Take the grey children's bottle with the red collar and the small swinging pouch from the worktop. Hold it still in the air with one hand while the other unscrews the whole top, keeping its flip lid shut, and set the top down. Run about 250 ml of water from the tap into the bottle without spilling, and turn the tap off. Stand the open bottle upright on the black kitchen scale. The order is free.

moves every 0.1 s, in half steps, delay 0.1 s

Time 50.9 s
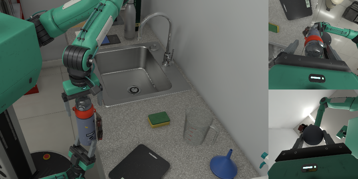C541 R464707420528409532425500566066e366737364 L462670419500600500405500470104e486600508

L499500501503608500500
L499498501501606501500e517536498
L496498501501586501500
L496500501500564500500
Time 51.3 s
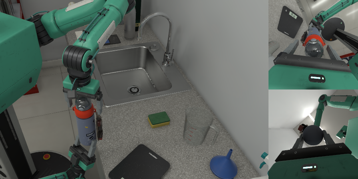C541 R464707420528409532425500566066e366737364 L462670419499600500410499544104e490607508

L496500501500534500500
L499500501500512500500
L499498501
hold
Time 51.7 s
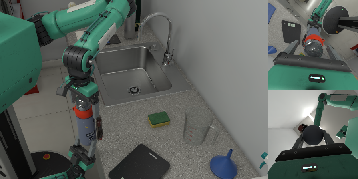C541 R464707420528409532425500566066e366737364 L462671419499600500422499562104e491609508

L497498503500500497460
L497498503500500497460
L497498500500500500460
L497498500500500500460
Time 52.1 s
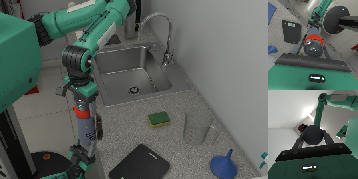C541 R464707420528409532425499566066e366737364 L462670419500600500422500562068e491609508

L499498501500500500490
L499498501500500500490
L499498501499496501490
L496498501499478501500
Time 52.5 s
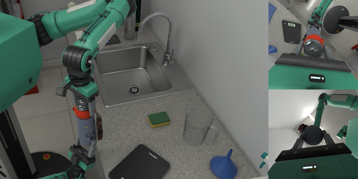C541 R464707420528409531425499566066e366737364 L462670419500600500421500562068e491609508

L496498501497454500500e493484501
L497498500499426499500
L499496501497406500500e484470501
L499496501497396500500
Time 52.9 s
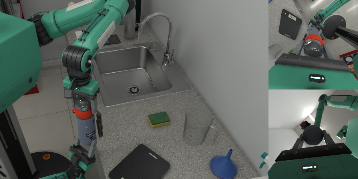C541 R464707420528409531425499566066e366737364 L462671419500600501402500518068e488604508

L499496501496394498500e482466501
L500496500497392497500
L500496500497394497500e477462499
L500496500497392497500
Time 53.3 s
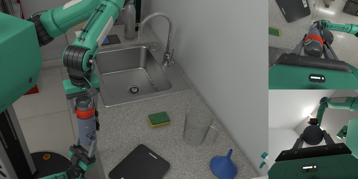C541 R464707420529410532425499566066e366737364 L462670419499600501412499453068e485599508

L500496500497392497500e470458497
L500496503499392496500
L500496503499394496500
L501496501499394496500e466456493
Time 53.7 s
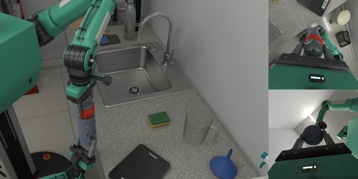C541 R464707421529410532424499565066e366737364 L462670419499600500477500403068e479589508

L501496501499390496500
L499494501499394496500e457454488
L497496503499396499500
L500496503499416499500e464466490
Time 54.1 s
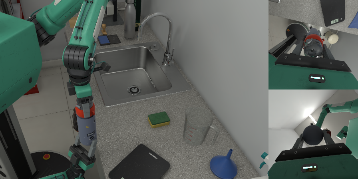C541 R464707421529410532425499566066e366737364 L462670419500600500552500415068e470580506

L500494503499438499500
L500486503499466499500
L497480503
hold
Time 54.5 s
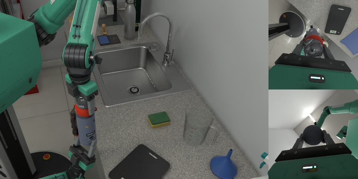C541 R464707420528410532425500566066e366737364 L462668419500600500575500433068e466576505

L499492501
hold
hold
L497492503
